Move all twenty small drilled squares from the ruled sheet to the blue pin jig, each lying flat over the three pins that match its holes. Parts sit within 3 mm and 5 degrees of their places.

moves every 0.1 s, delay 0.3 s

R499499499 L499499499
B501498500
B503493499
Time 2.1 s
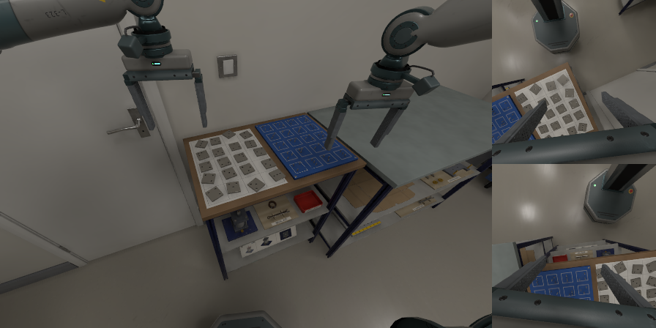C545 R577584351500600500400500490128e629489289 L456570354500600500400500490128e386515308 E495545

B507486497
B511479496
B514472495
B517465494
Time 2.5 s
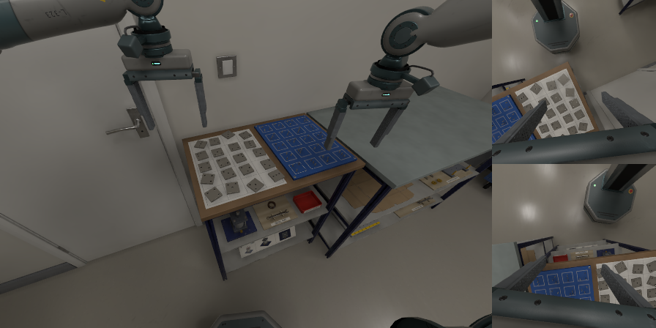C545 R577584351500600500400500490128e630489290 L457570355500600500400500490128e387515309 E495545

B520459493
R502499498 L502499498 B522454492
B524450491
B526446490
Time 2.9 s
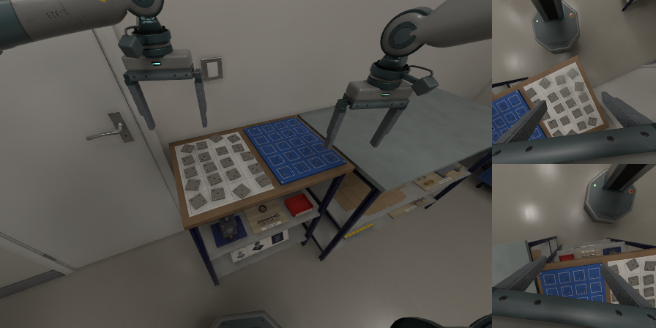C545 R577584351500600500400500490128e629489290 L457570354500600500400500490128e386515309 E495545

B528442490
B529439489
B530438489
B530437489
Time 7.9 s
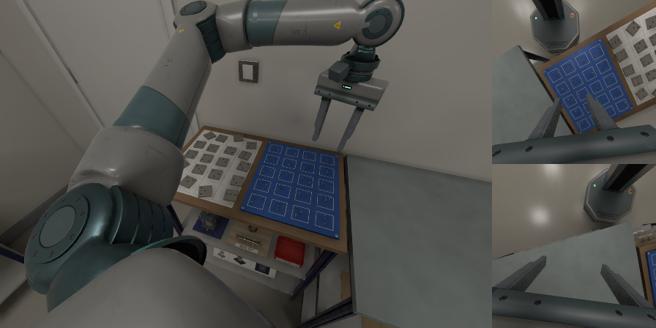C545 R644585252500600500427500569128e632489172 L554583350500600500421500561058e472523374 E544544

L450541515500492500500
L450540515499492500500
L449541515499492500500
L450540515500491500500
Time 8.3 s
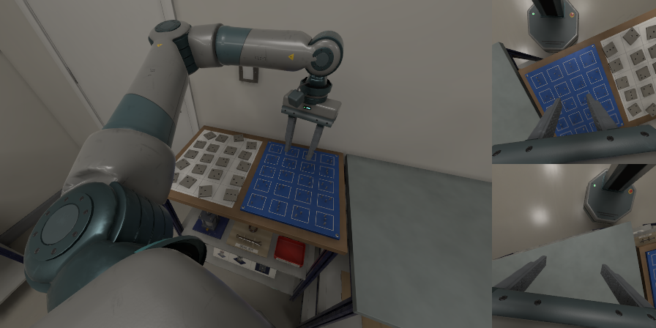C545 R644584252500600500427500569128e632489172 L537597355500600500415500553058e454531376 E544544

L450541515500491501500e450523493
L450541515500492501500
L450540515500492500500
L450540515500492500500
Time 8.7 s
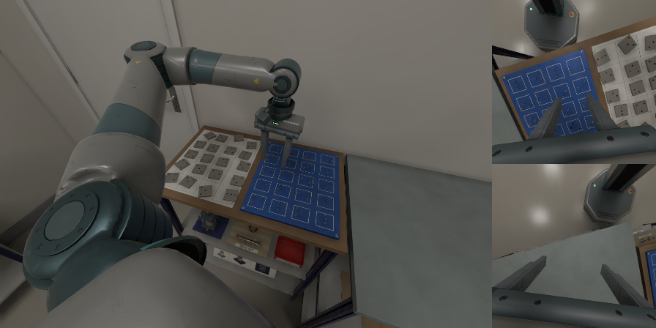C545 R644584252500600500427500569128e633489172 L520611361500600500410500545058e436541375 E544544

L451540515501492500500
L455537514501492501500
L461531512501492500500
L471523508500493500500
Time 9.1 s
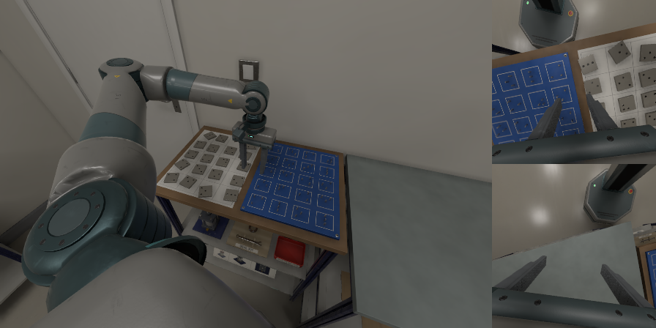C545 R644585252500600500427500569128e633489172 L504625366500600499407500536058e419548370 E544544

L480515505500494500500
L489508503
L495503501
hold
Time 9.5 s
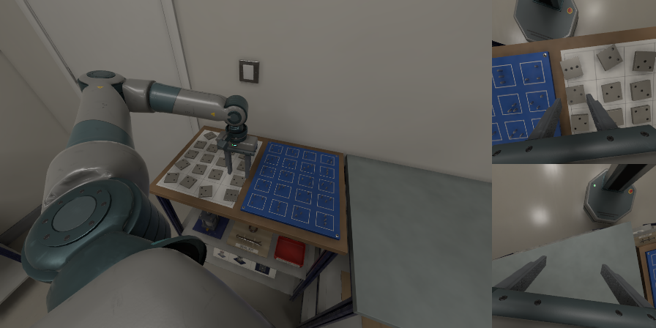C545 R645585252500600500427500569128e633489172 L493635370500600499404500528058e409553365 E544544

hold
hold
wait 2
L500498498
hold
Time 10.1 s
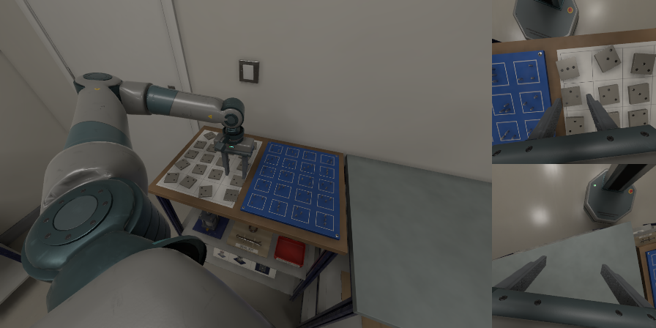C545 R645585252500600500427500569128e633489172 L492636370500600500404500527058e408553364 E544544

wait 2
L501503498
L503507498
L504512498
L504515498
L502516498
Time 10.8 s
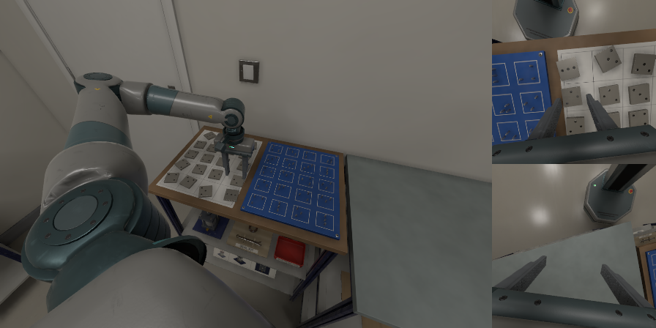C545 R645585252500600500427500569128e633489172 L492637370500600500404500527058e409553365 E544544

L501515498
L500511499
L500507499
hold
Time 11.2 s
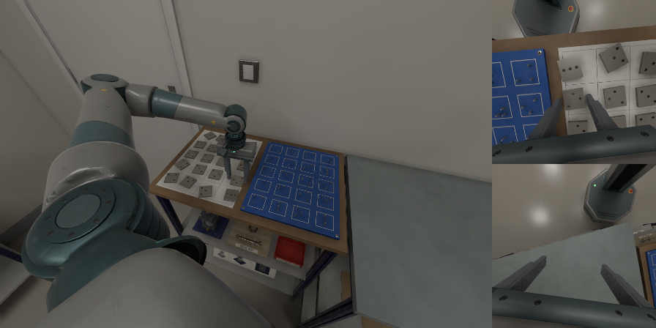C545 R644585252500600500427500569128e633489172 L493642369500600500404500526058e411555366 E544544

hold
hold
L499499499500500500482
hold
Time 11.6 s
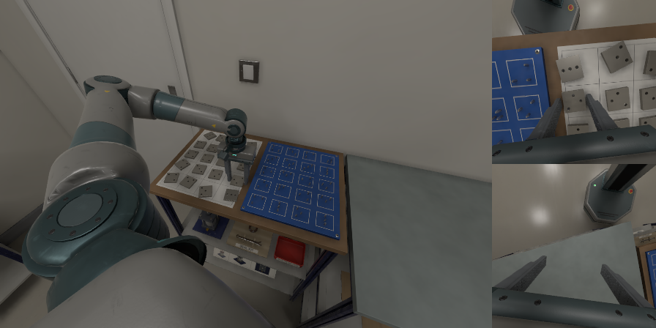C545 R644585252500600500427500569128e633489172 L493644369500600500404500527058e411555366 E544544

hold
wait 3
L500491499e502495502
L501484499500498500500e502493502
L509476502500491500500e507491504
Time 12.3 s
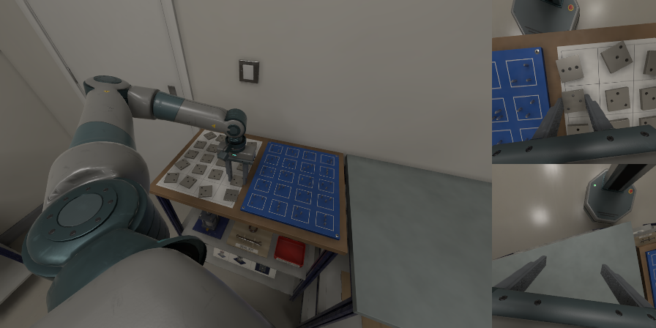C545 R644585252500600500427500569128e633489172 L493644369500600500404500527050e411555366 E544544

L517472506500484500500e517492508
L532473512500478500500e532491515
L544477517501476500500e545489519
L554484521500475500500
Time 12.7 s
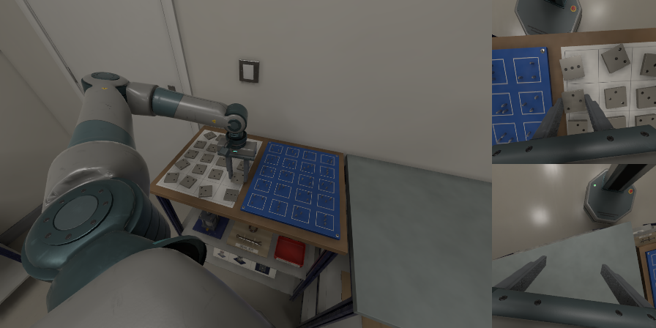C545 R645584252500600500427500569128e633489172 L496638370500600499402500518050e413553367 E544544

L560489523501475500500
L562493524501475500500
L563496524501475499500
L563499525501475499500e566499512
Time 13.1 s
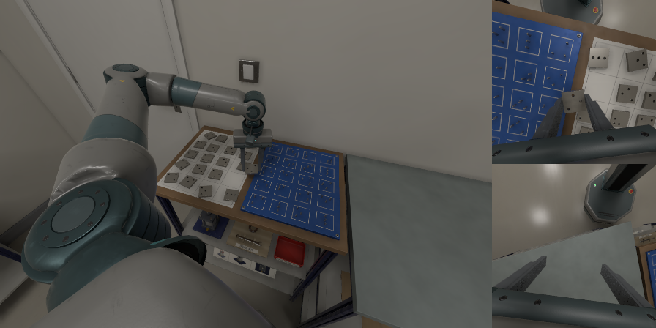C545 R644584252500600500427500569128e633489172 L512632377499600499401499489050e428549373 E544544

L562502524501474499500e564498508
L557505522501475499500
L549508519501475499500
L537508515501475499500
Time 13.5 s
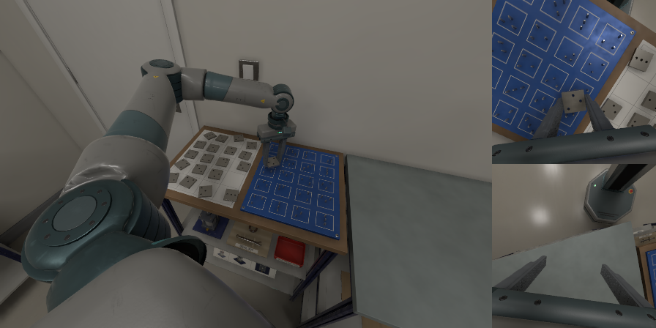C545 R644585252500600500427500569128e633489172 L533632386499600499408499461050e450549378 E544544

L524508510501474500500
L513505506501470500500
L505502502501466500500
L501500500501463499500
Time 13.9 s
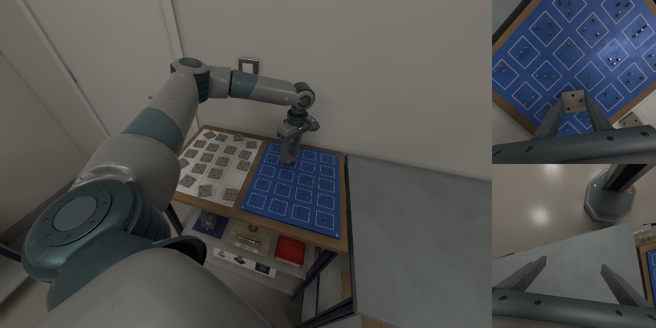C545 R644583252500600500427500569128e632488171 L547633391500600499424499435050e465549378 E544544

L499499499501464499500
L499499499500474500500
L499499499500486500500
hold
